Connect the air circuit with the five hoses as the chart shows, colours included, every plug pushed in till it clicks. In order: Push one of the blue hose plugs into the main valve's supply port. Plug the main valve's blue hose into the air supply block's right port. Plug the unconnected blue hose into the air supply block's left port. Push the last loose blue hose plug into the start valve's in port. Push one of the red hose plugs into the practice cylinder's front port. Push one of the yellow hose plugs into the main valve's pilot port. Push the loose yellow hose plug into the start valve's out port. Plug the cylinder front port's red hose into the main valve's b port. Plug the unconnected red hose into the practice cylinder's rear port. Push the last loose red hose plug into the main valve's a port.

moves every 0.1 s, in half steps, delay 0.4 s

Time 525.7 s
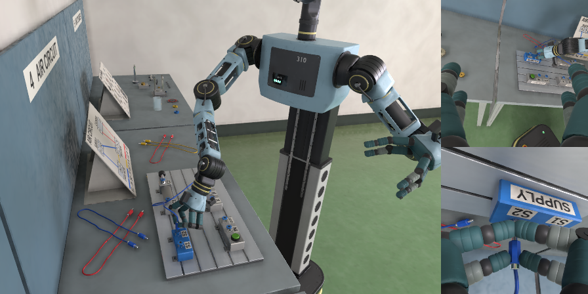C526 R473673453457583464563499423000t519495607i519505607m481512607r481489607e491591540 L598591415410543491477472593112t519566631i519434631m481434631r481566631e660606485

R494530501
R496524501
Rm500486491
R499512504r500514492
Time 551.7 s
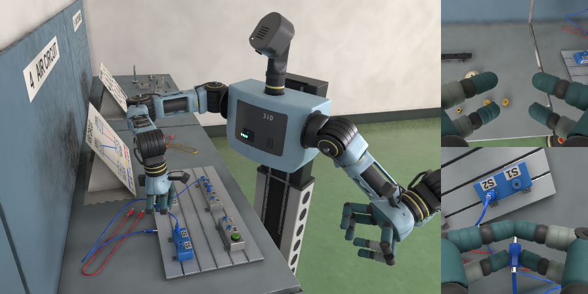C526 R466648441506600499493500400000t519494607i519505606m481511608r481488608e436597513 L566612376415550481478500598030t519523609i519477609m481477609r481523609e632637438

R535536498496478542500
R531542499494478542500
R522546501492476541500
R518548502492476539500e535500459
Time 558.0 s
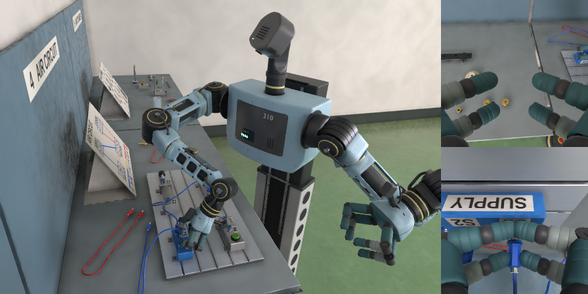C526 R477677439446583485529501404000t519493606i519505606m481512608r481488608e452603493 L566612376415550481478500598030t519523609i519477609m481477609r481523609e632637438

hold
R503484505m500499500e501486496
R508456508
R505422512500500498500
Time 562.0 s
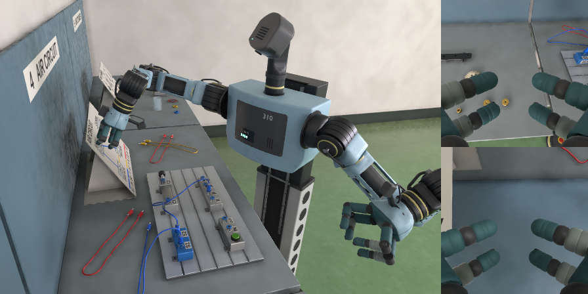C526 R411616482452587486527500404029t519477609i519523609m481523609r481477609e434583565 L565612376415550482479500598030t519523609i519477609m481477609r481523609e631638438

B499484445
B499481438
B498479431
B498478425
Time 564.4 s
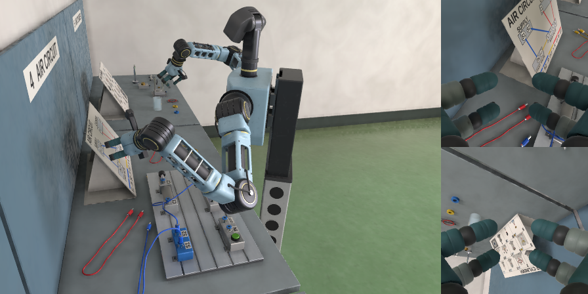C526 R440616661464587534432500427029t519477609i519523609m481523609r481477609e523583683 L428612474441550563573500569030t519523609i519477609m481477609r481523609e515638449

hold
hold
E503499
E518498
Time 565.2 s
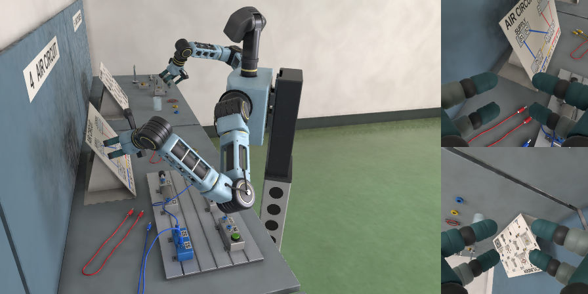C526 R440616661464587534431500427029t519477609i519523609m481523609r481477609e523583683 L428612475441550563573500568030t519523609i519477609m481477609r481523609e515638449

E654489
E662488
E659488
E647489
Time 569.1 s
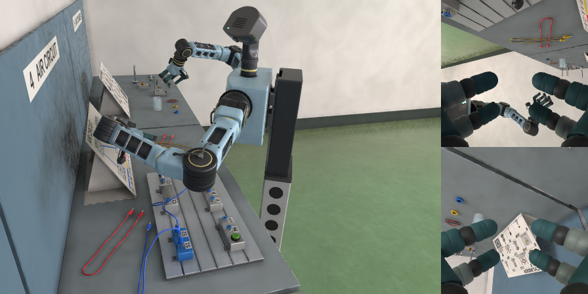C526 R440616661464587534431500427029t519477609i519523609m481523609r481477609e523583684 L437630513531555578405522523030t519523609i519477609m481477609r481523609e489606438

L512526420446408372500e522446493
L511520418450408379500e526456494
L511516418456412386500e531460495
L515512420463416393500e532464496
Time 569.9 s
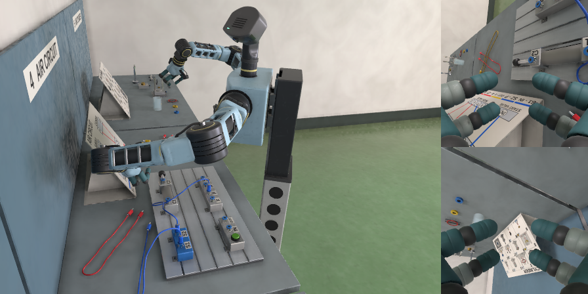C526 R440616661464587534431500427029t519477609i519523609m481523609r481477609e523583684 L440640489530550581544568442030t519523609i519477609m481477609r481523609e496585435

L515502452488454448500e522482501
L512500462492464460500e517490500
L510500472494474471500e512490501
L506498485497484483500e506500499
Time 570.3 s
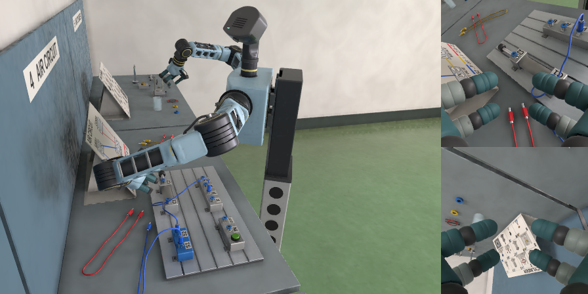C526 R440616661464587534431500427029t519477609i519523609m481523609r481477609e523583684 L442641477519550585590526465030t519523609i519477609m481477609r481523609e502580435

hold
hold
hold
L503528502
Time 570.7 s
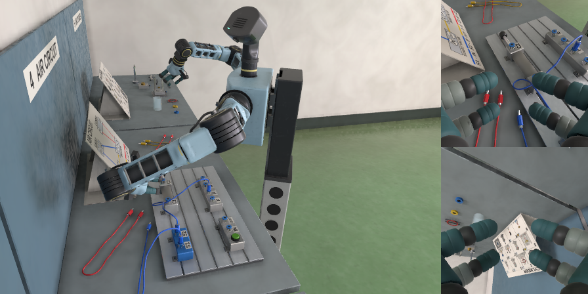C526 R440616661464587534431500427029t519477609i519523609m481523609r481477609e523583683 L444642471513550586599502484030t519523609i519477609m481477609r481523609e504579435

L503558502
L502592501
L503608500
L503620500
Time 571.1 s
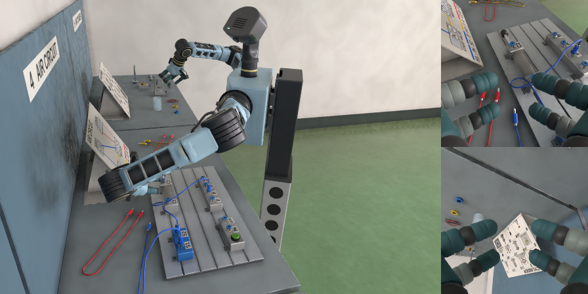C526 R440616661464587534431500427029t519477609i519523609m481523609r481477609e523583683 L444642470512550586599500486030t519523609i519477609m481477609r481523609e504579435

L504620501
L503606502
L503584502
L503552502
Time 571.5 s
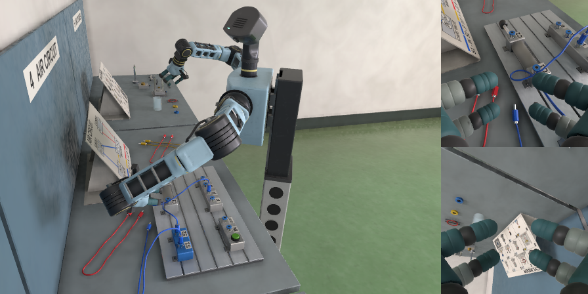C526 R440616661464587534431500427029t519477609i519523609m481523609r481477609e523583683 L444657470512549586599500486030t519523609i519477609m481477609r481523609e498588435

hold
hold
L502500501
hold
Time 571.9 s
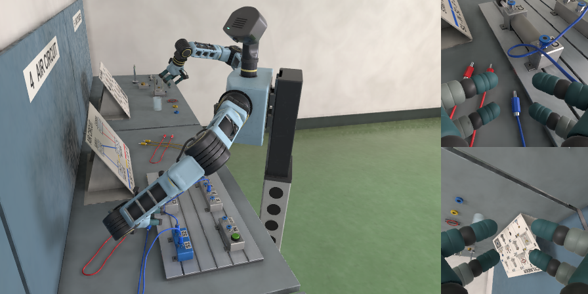C526 R440616661464587534431500427029t519477609i519523609m481523609r481477609e523583684 L444674470513549586599500485030t519523609i519477609m481477609r481523609e494597436

hold
L506516512t500495500i500505500m500505500r500495500
L509532521498498499500
L512544525t500495500i500505500m500505500r500495500
L506542519t500499500i500503499m500503499r500497499
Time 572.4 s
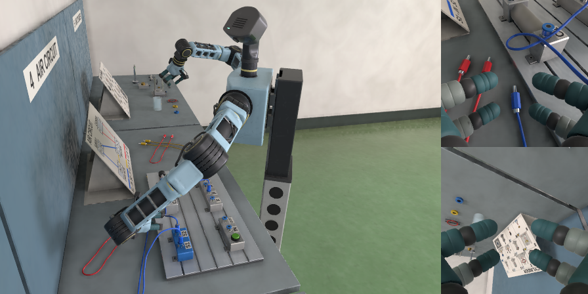C526 R440616661464587534431500427029t519477609i519523609m481523609r481477609e523583683 L444676470512550586599500486030t519523609i519477609m481477609r481523609e493598436

L496528509t500496498i500506497m500506497r500494497
L484514506t500499499i500502499m500502499r500498499
L472506502t500500501i500499501m500499501r500501501
L468506504
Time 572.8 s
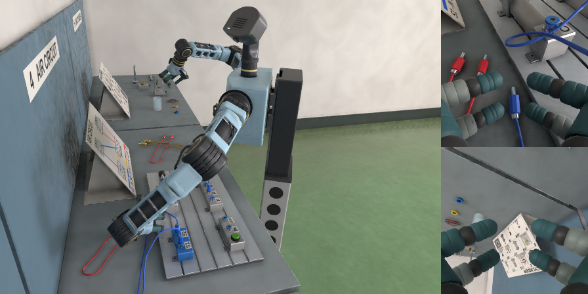C526 R440616661464587534431500427029t519477609i519523609m481523609r481477609e523583683 L445682473512550586599500487020t519518609i519482609m481482609r481518609e492601436

L469508503t500500501
L476508503
L486510502
hold
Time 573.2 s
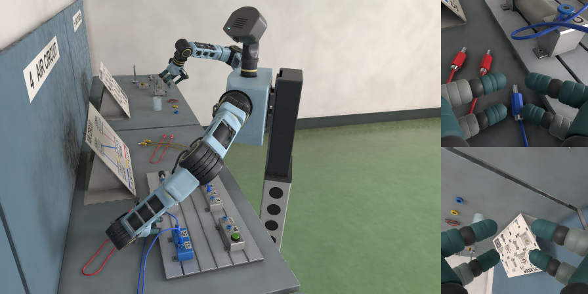C526 R440616661464587534431500427029t519477609i519523609m481523609r481477609e523583683 L441684474512550586599499487018t519517609i519484609m481484609r481516608e490605438

L500504500
L503502500
hold
Lt500495500i500505500m500504501r500495500
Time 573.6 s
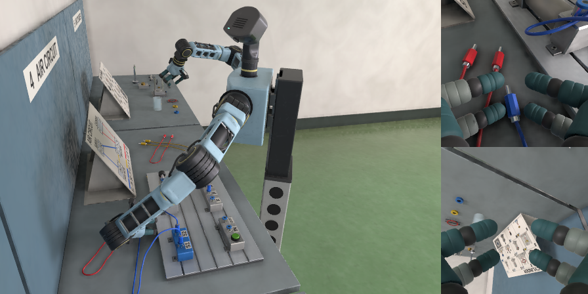C526 R440616661464587534431500427029t519477609i519523609m481523609r481477609e523583683 L438686474512550586599499487018t519517609i519483609m481483609r481518609e488608439

hold
Lt500495500i500505500m500505500r500495500
Lt500495500i500505500m500505500r500495500
Lt500495500i500505500m500500499r500501500
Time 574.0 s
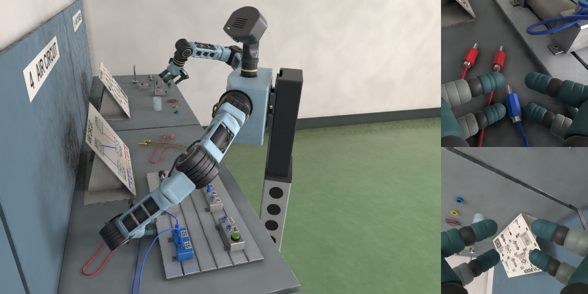C526 R440616662464587534431500427029t519477609i519523609m481523609r481477609e523583683 L438686474512551586599500487016t519516609i519484609m481484609r481517609e488608439

Lt500495500i500505500m500499500r500501500
Lt500495500i500505500
Lt500500499i500500499m500501500r500499500
Lt500499498i500503497m500505498r500495498
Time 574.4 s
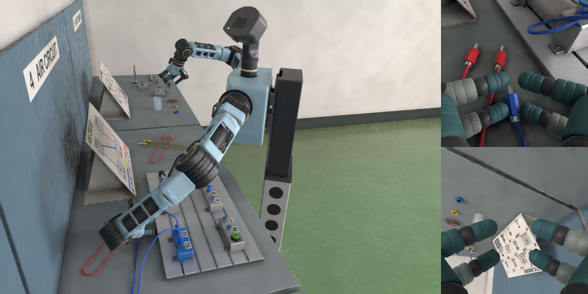C526 R440616661464587534431500427029t519477609i519523609m481523609r481477609e523583683 L438686474512551585599500487003t519509609i519490609m481486609r481513609e488608439

Lt500495495i500508493m500510494r500490494
Lt500492493i500513489m500515489r500485489
Lm500515489r500486489
Lt500493494
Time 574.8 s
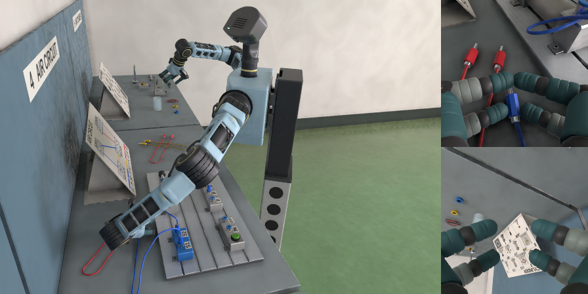C526 R440616661464587534431500427029t519477609i519523609m481523609r481477609e523583683 L438686474512551585599500487000t519507609i519492609m481486609r481513609e488608439

Lm500514489
L504498501
L504482501494504501500
L504460501489510502500
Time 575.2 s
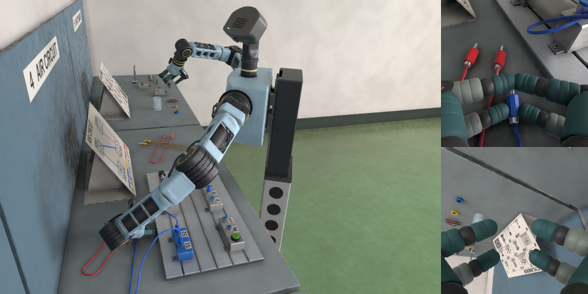C526 R440616661464587534431500427029t519477609i519523609m481523609r481477609e523583683 L438686474512551586599500487000t519505607i519495607m481488608r481511608e488608439

L504430498479516505500
L504410498471522506500
L503400495467526509500
L504404491466528510500
L504412488466530510500
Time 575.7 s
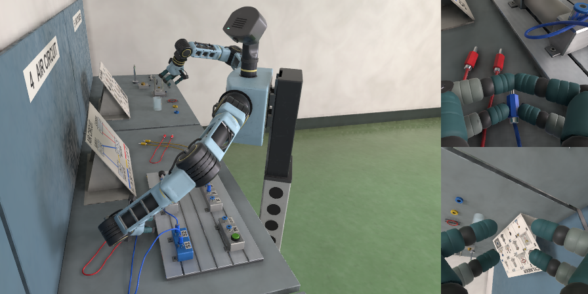C526 R440616661464587534431500427029t519477609i519523609m481523609r481477609e523583683 L438681474515555582598500482000t519505607i519495607m481488608r481511608e490603437

L503420485468528511500
L501428481466528513500
L501436478468528514500
L501446478470528515500
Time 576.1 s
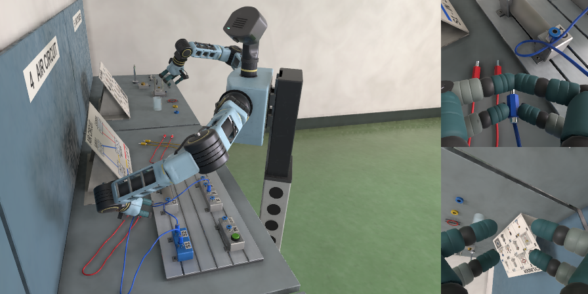C526 R440616661464587534431500427029t519477609i519523609m481523609r481477609e523583683 L439665473522571567595500468000t519505607i519495607m481488608r481511608e495592435

L501456478472524515500
L502472484480518511500
hold
hold
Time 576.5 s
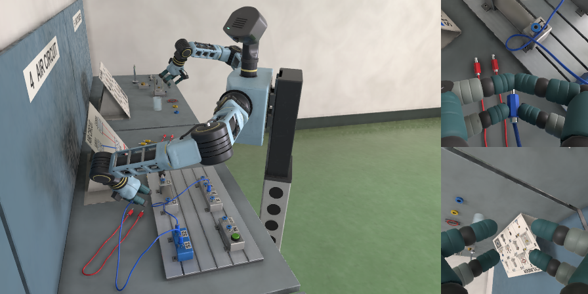C526 R440616661464587534431500427029t519477609i519523609m481523609r481477609e523583683 L439656469525583550589500454000t519505607i519495607m481488608r481511608e498588435

hold
hold
B499497503
B497490513
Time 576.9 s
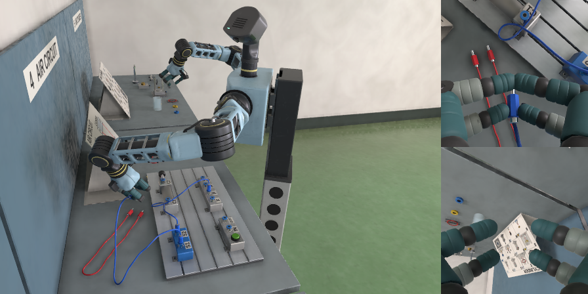C526 R440616661464587534431500427029t519477609i519523609m481523609r481477609e523583683 L438651466525589538584500446000t519505607i519495607m481488608r481511608e499585435

B495479528
B492468544
B490459556
B488452566
B488446573
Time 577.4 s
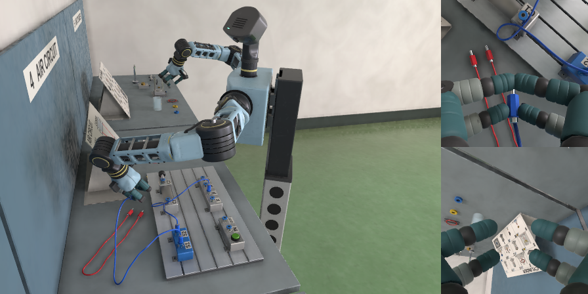C526 R438616660463587533433500426029t519477609i519523609m481523609r481477609e520583686 L441652466524589539585500448000t519505607i519495607m481488608r481511608e506585437

B487443576
B487444576
B488447572
B489452566
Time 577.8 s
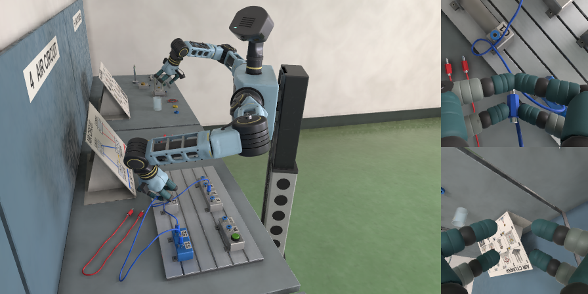C526 R432616660459587528444500417029t519477609i519523609m481523609r481477609e510584695 L462651467518589542592500460000t519505607i519495607m481488608r481511608e527585446

B490459556
B492468543
B495479528
B498491513
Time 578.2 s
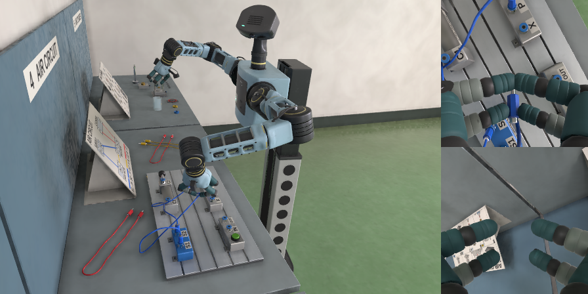C526 R420616655453587517465500406029t519477609i519523609m481523609r481477609e485583708 L495651475508589545599500483000t519505607i519495607m481488608r481511608e566586472

hold
hold
hold
hold
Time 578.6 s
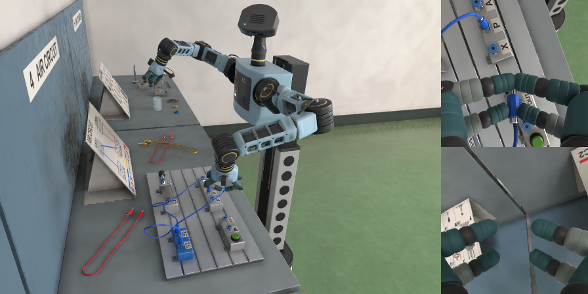C526 R415616652452587512476500403029t519477609i519523609m481523609r481477609e476583711 L509651481503589545600500494000t519505607i519495607m481488608r481511608e577586482

hold
hold
hold
hold
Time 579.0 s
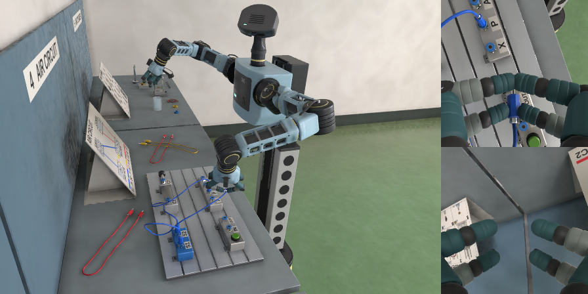C526 R414616650452587512476500403029t519477609i519523609m481523609r481477609e476583711 L509652480503589546600500494000t519505607i519495607m481488608r481511608e578585483

hold
hold
hold
hold
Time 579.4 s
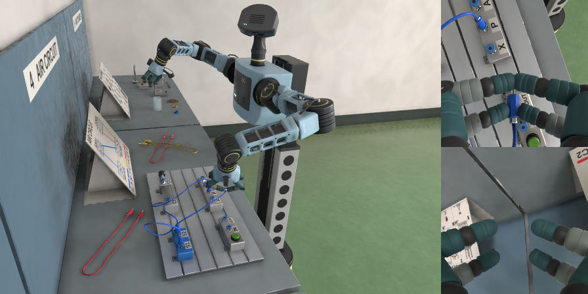C526 R414616651452587512476500403029t519477609i519523609m481523609r481477609e476583711 L509651481503589545600500494000t519505607i519495607m481488608r481511608e578586483

L504490494489508501500
L507482486477518502500
L510476480467526505500
L513476476463528506500
L512482474464528508500
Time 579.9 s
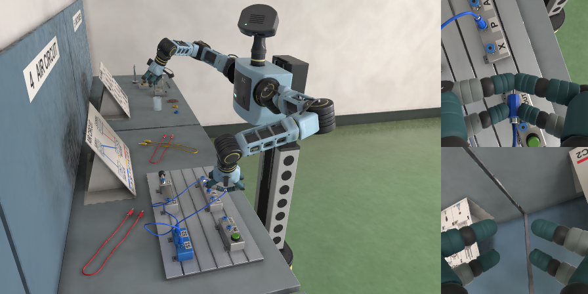C526 R414616651452587512476500403029t519477609i519523609m481523609r481477609e476583711 L509651481503589545600500494000t519505607i519495607m481488608r481511608e578586483

L511488473464530508500
L511496473463530511500
L510502471463530511500
L511508473464530513500
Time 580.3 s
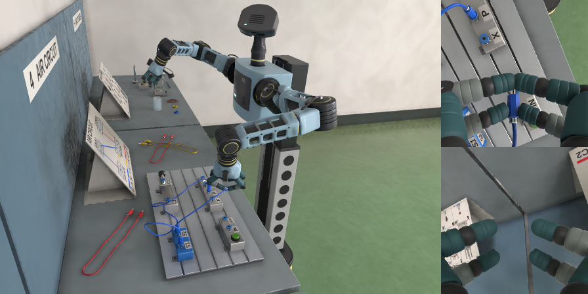C526 R414616651452587512476500403029t519477609i519523609m481523609r481477609e476583711 L511648477505596528598500480000t519505607i519495607m481488608r481511608e580582485

L511512473465530514500
L510518473467530518500
L510522475467530520500
L509528476467530520500
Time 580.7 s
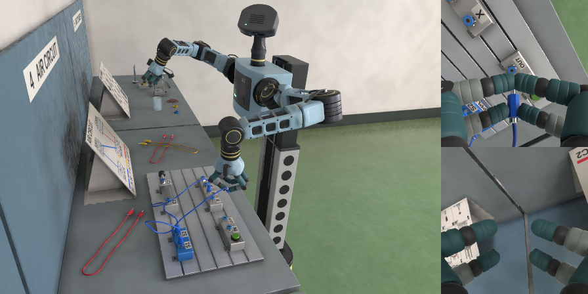C526 R414616651452587512476500403029t519477609i519523609m481523609r481477609e476583711 L512648472503600509594500466000t519505607i519495607m481488608r481511608e583578487

L509530476468528522500
L506536480469528523500
L507538481469528523500
L504542485470530525500
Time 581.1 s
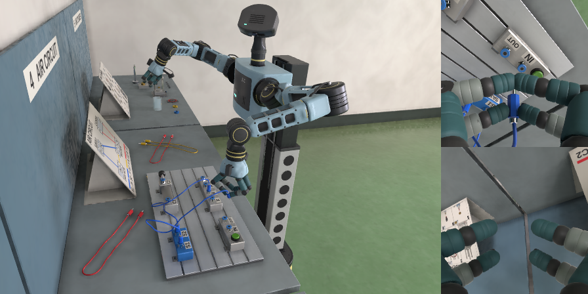C526 R414616651452587512476500403029t519477609i519523609m481523609r481477609e476583711 L514651466492599487585500448000t519505607i519495607m481488608r481511608e589572491

L503542488473530526500
L503540492476526525500
L503534496482520522500
L502522499489512514500
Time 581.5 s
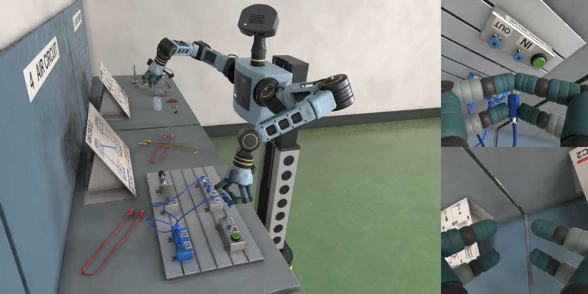C526 R414616651452587512476500403029t519477609i519523609m481523609r481477609e476583711 L514657462478594474577500436000t519505607i519495607m481488608r481511608e591570494

L501510502494506507500
L501502502
hold
hold
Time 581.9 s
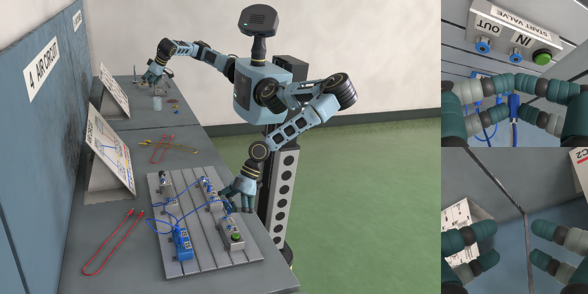C526 R414616651452587512476500403029t519477609i519523609m481523609r481477609e476583711 L514664460460585465565500424000t519505607i519495607m481488608r481511608e594571495

L504508498
L505518497
L505528497497500499500
L506532499e502530490
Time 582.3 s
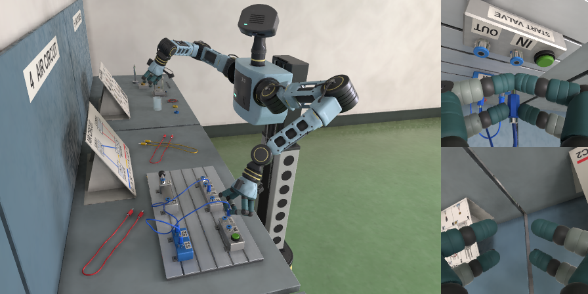C526 R414616651452587512476500403029t519477609i519523609m481523609r481477609e476583711 L513665460458583465564500423000t519505607i519495607m481488608r481511608e595571495

L504528500e506532493
L503520501500500500500e506528495
L503514501
L501512502
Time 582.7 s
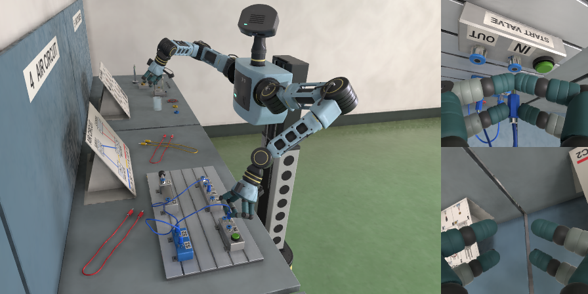C526 R414616651452587512476500403029t519477609i519523609m481523609r481477609e476583711 L514669459458583464564499423000t519505607i519495607m481488608r481511608e594574494

L501512502
L501510502
hold
hold
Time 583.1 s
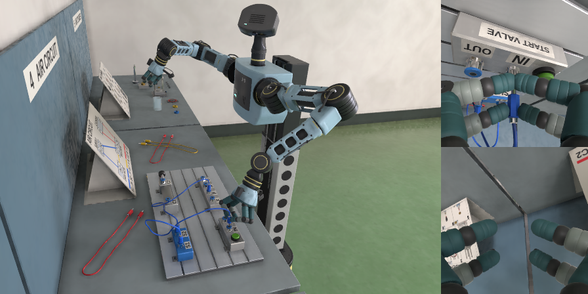C526 R414616651452587512476500403029t519477609i519523609m481523609r481477609e476583711 L514672459458583464564499423000t519505607i519495607m481488608r481511608e595578493

hold
hold
L502510499t500492494i500513489m500516487r500486488e502516499
L500518500t500492493i500513488e503524496
